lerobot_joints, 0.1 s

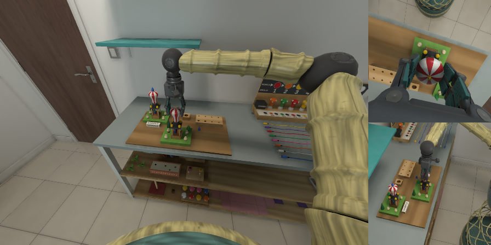R joints 114 25 83 102 112 89 -97, 666 50 209, 0 0 -100, 13 99 0, 57. Torso joints 514. Camera 136 1 555, 78 1 -62, 1 -100 0
{"j1.pos": 114.1, "j2.pos": 24.7, "j3.pos": 83.0, "j4.pos": 102.2, "j5.pos": 112.2, "j6.pos": 89.1, "j7.pos": -96.9, "grip.pos": 51, "t1.pos": 514.0}

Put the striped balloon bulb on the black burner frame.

{"j1.pos": 114.0, "j2.pos": 24.6, "j3.pos": 83.0, "j4.pos": 102.1, "j5.pos": 112.2, "j6.pos": 89.1, "j7.pos": -96.8, "grip.pos": 60, "t1.pos": 514.1}
